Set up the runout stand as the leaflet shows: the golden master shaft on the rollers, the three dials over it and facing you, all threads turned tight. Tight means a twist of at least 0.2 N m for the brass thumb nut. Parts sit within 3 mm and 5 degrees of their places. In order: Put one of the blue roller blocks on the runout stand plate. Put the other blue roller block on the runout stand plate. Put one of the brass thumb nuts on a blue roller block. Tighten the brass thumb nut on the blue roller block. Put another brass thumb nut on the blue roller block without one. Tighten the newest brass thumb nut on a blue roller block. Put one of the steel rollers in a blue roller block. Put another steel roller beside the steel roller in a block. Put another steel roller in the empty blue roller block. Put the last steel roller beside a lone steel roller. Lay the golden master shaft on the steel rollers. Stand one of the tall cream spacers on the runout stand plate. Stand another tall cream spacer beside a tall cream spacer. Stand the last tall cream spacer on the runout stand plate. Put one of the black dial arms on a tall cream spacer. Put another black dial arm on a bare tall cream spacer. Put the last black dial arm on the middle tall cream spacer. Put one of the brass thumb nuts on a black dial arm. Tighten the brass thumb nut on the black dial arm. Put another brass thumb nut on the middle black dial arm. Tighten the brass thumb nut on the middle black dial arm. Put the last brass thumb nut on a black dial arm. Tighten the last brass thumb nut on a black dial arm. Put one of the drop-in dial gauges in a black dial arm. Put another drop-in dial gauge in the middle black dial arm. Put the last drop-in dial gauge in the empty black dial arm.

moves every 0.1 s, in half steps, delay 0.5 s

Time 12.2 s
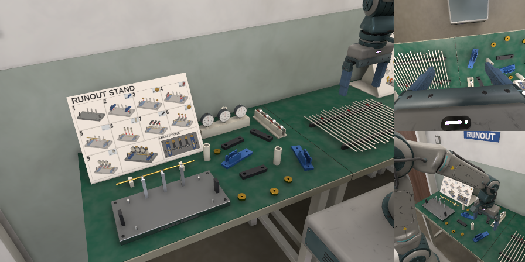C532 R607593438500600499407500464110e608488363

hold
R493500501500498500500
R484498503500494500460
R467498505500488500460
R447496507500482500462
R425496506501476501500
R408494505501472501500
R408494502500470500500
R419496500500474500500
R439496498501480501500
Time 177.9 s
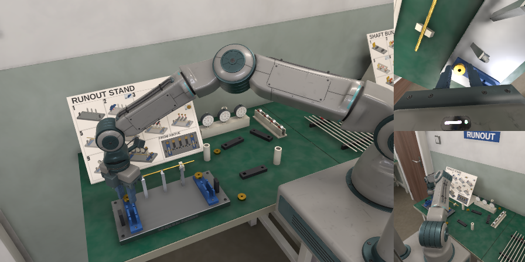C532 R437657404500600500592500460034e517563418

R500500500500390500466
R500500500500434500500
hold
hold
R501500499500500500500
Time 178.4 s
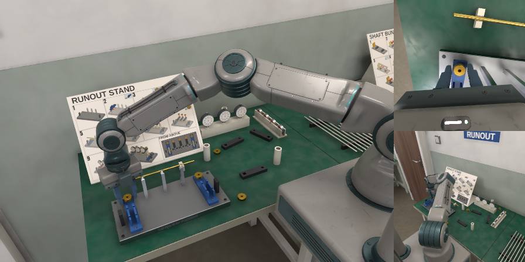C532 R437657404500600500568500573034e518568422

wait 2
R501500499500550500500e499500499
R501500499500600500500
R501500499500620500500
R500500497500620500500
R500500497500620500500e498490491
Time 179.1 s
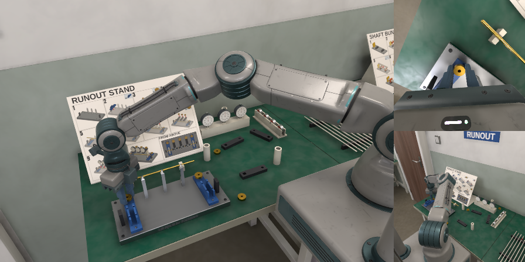C532 R437657405500600500544500590024e518569422

R499500499499622501500
R499500499499622501500
R499500499499622501500
R497500497500620500500
R497500497500620500500
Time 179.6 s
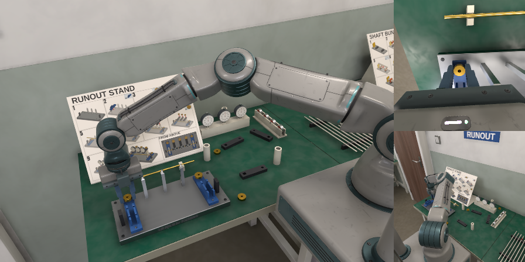C532 R437657405500600500598500520024e518565420

R497500497499622501500
R496500498499622501500e498488486
R496500498499620501500
R496500498499620501500
R496500498499622501500
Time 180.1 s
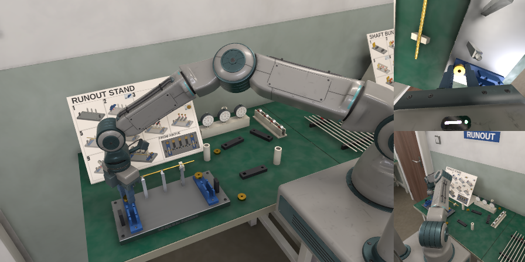C532 R437657405500600500569500428024e516562416

R496500498499622501500
R496498498500622503500e493488480
R496498498501622501500
R496498498499620501500
R496498498499620501500
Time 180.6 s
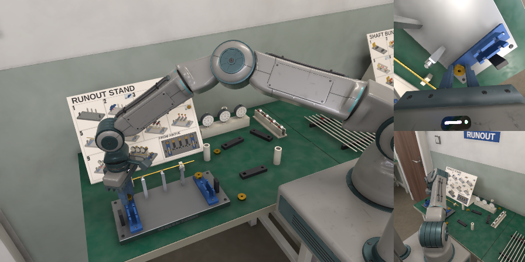C532 R437657405501600500465500406024e515558411

R496498498500622500500
R496498498500622500500
R497498497500620500500
R497498497499620501500e496492474
R497498497499620501500
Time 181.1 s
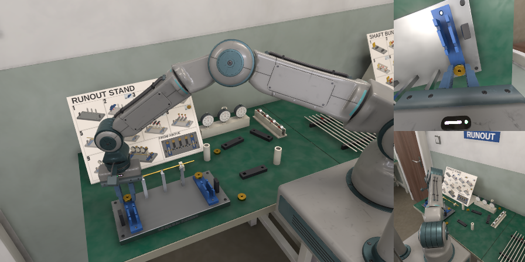C532 R437657405501600500400501492024e514554405

R497500497500612500510e493496453
R496498496500572500500
R499498499500518500500
R503500503500454500500
R501500501501406501500
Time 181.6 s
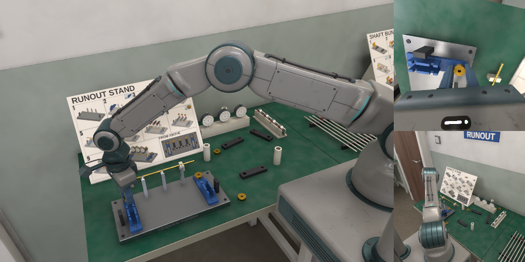C532 R437657405500600500460501591024e512552396

R500500500501384501500
R501500501500378500500
R501500501501378499500
R500500500501378501500
R500500500500380500500
